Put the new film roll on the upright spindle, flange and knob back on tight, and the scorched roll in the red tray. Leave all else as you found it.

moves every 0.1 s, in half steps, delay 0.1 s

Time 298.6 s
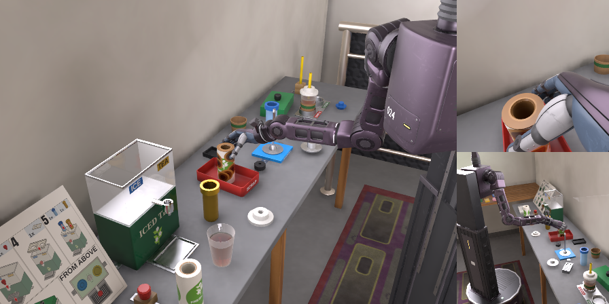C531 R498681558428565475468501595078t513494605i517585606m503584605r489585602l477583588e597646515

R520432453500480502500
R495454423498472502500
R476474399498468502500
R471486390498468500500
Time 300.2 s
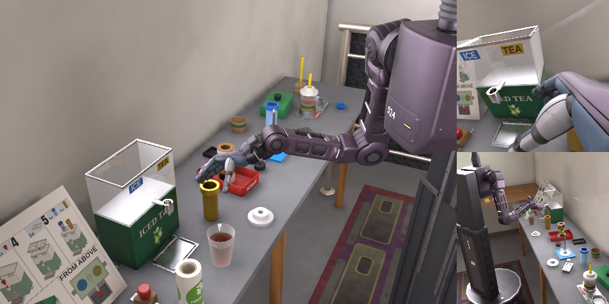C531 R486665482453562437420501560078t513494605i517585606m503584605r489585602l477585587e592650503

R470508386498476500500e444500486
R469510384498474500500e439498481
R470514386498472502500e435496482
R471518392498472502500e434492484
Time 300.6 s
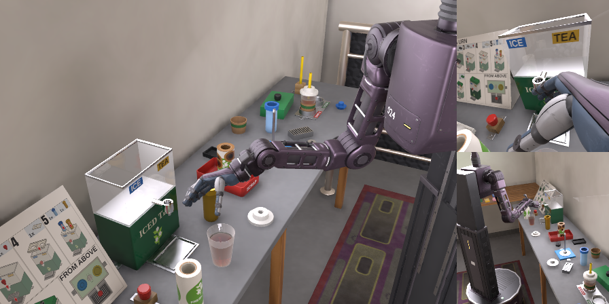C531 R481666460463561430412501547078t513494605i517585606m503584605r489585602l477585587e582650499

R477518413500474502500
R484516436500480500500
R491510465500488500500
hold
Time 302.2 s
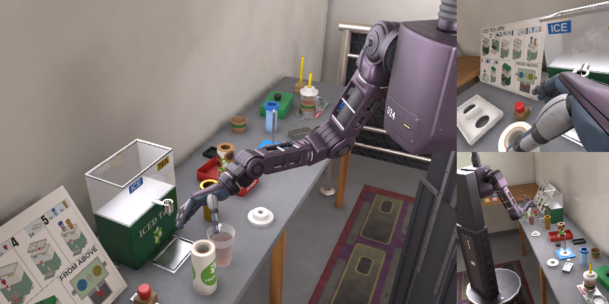C531 R480670450481560423403500524078t513494605i517585606m503584605r489585602l477585587e571646509

R511502524
hold
hold
hold
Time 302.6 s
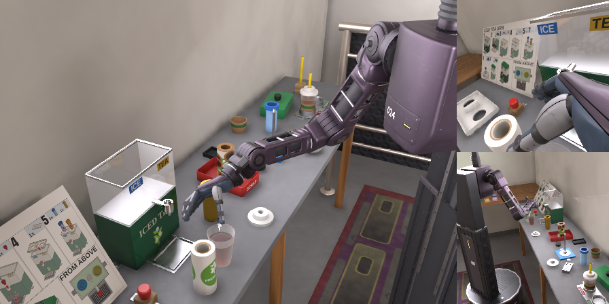C531 R482670456485560422402500519078t513494605i517585606m503584605r489585602l477585587e571642517

R500502498
hold
R500504498
hold
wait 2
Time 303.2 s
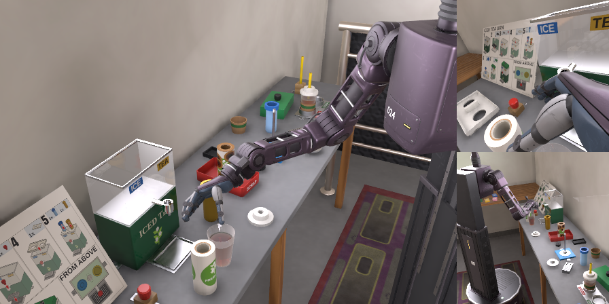C531 R482670456485560422402500519078t513494605i517585606m503584605r489585602l477585587e571642517

R502510487500492500500t500502501i500501500r500498500l500498501
R504520479500484500500t500508501i500499500m500498500
R502532469500482500500t500502500i501500500m500499500
R501540461500488500500t500507501i500499500m500498500
R499548453t500512502i500497501m500497500
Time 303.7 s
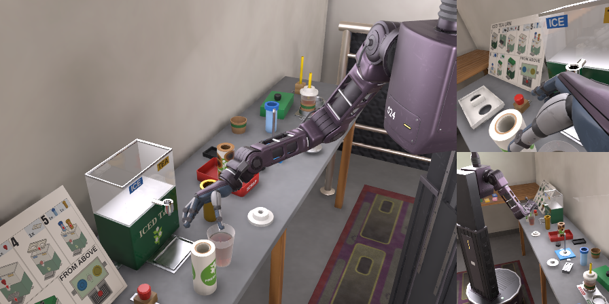C531 R483673453491560421401500511072t513498605i517582606m503583605r489584602l477583588e567641519

R498550449t500516502i500495501m500496500
R497546454t500512501i500496501m500496501
R496542460t500487498i500506498m501500500r500496500l500498501
R497528474t500491499i500505499m500499500r500495500l500497502
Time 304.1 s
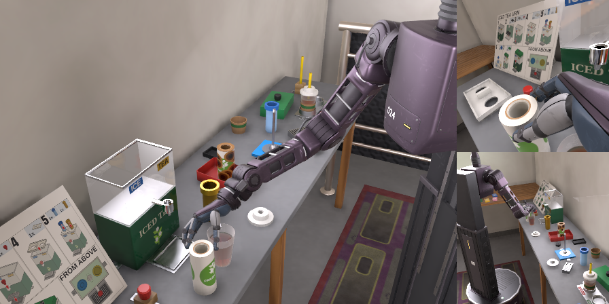C531 R482682444493560420400501509054t513512607i518578607m503579606r489583602l477583588e564643511

Rt500502500i500499500r501500500l500499500
R502504498t500512501i500496501m500498500r500503500l500502499
Rt500507501i500498501m500497500r500498500l500499501
Rt500506500i500497501m500496500
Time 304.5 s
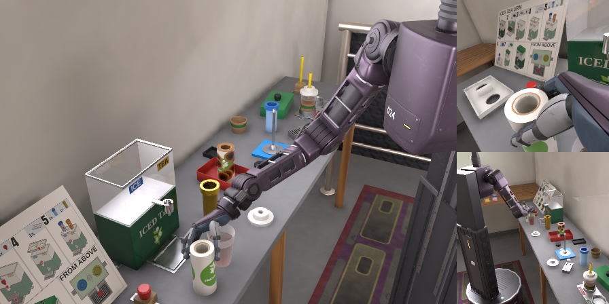C531 R482685441493560420400500509058t513508607i517579607m503578606r490582602l477580590e563644508

Rt500506500i500495501
Rt500507500
Rt500507499i500495500m500497499r500499500l500499500
hold
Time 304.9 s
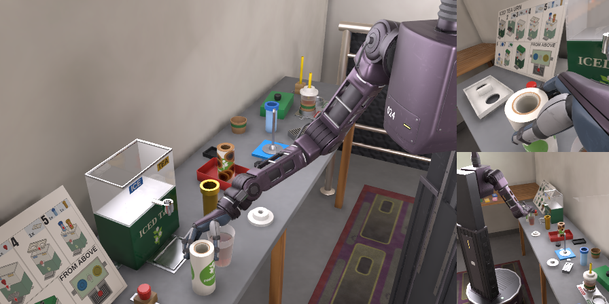C531 R482685441493560420400501509056t513509607i518579607m503576606r490578602l477579590e564644508

Rt501507499r500499500
Rt501508499i500497500m500495500r500497500l500499501
R500488500t501508499i500497500m500494500l500498501
R500462502t501509499i500496500m500493500r500497500l500497501
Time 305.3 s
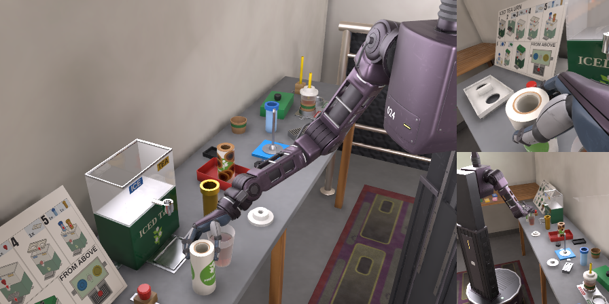C531 R482685441493560420400501509053t513510606i518576607m503576605r490577602l477578590e564644508

R499430506r500497500l500497501
R501402514t501510499i500496500m500493500
R502384522t501511498m501493499r500497500l500498500
R503378528t501512498m501493499
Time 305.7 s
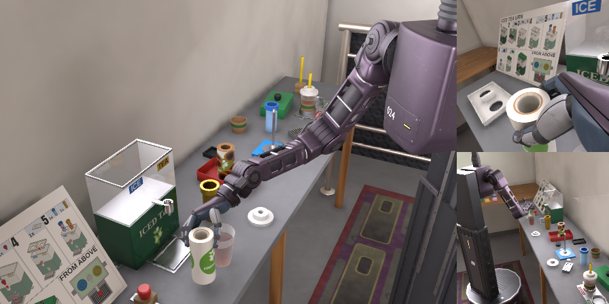C531 R482674442493560420400501509052t513510606i517574607m503575605r490574602l477575592e566644510

R504378530t501513498i500495499m501492499l500498500e483474548
R504380530t501515498i500494499m500490499l500497500
R502380532i500494499m500489499l500496500
R504382532t501516498i500493500
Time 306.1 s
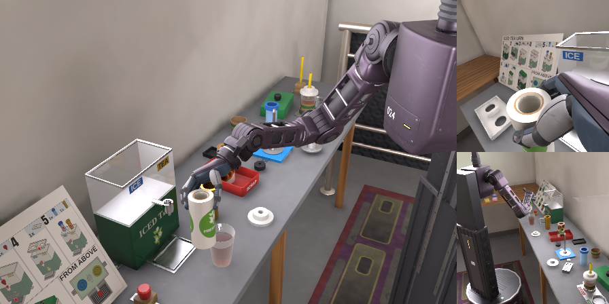C531 R483650448493560421400501510051t513510605i517573606m503574605r489573602l477572592e564640518

R505382536
R506386544
R511394557
R513402569
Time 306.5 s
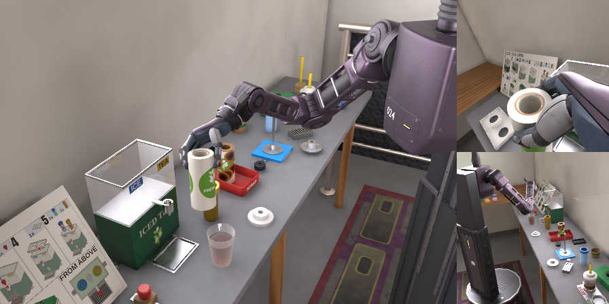C531 R483626456493560421400501510051t513509605i517572606m503573605r489572602l477569592e558632526

R517412578500506500500
R520426584500520500500
R526446591500534500500
R529460596500540500500e558450566
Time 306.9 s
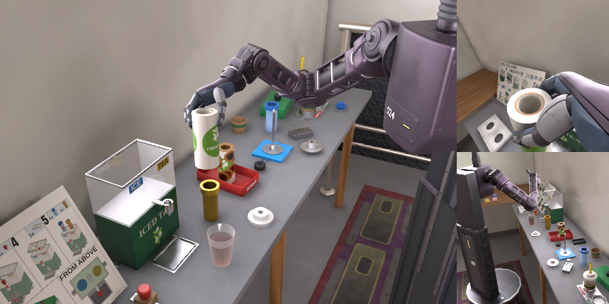C531 R486609471489560421401501515051t513509605i517572606m503573605r489572602l477569592e558622538

R530474604500542500500e573454561
R532486612502542500500t500517498i500494500m501490499e583462551
R535496616502542500500e588480536
R536500615502542500500e590486525
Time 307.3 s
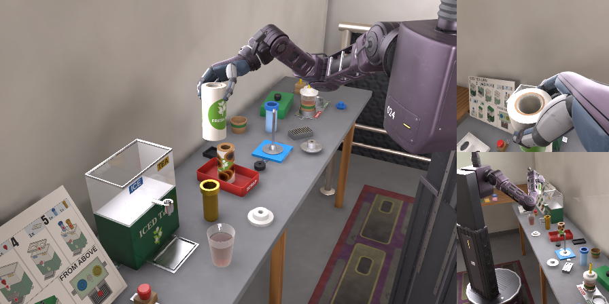C531 R491603491468560427409501541051t513509605i517572606m503573605r489572602l477569592e572615548

R538502615500542500500e589492515
R541504616500542500500e587496506
R545504616502538498500e586494502
R546504613502534498500e580496495
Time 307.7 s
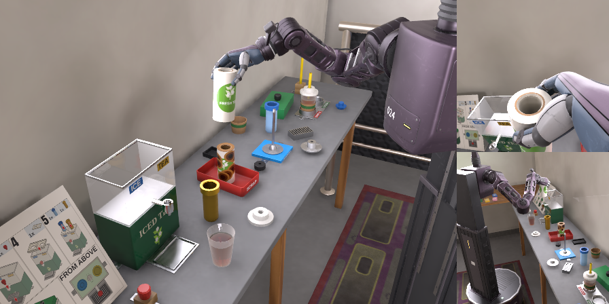C531 R498602514449561439423501564051t513509605i518572606m503574605r489572602l477569592e590614552

R550504613502532498500e580492493
R552506612502530500500e575498488
R556504611502528500500e566504483
R558504611500528500500e557510477
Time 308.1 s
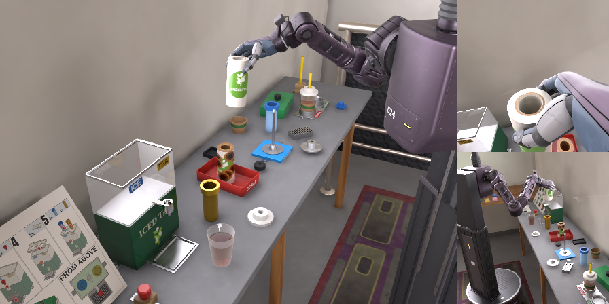C531 R507602537438561451438501579051t513509605i518572606m503574605r489572602l477569592e605613550

R562504608500528500500e550510476
R564510608502528500500
R563518606502528498500
R561528602502528498500
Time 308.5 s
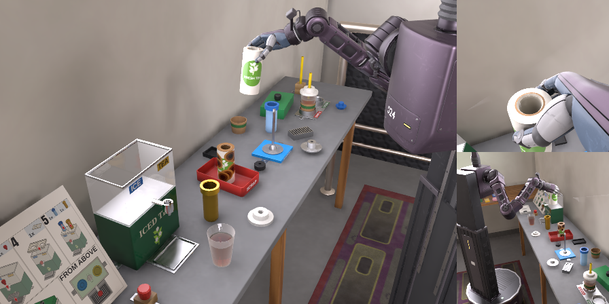C531 R519603558430561463453501589051t513509605i518572606m503574605r489572602l477569592e616616545

R556540599502530500500
R553552596502530500500
R548564591500530500500
R543574583500528498500
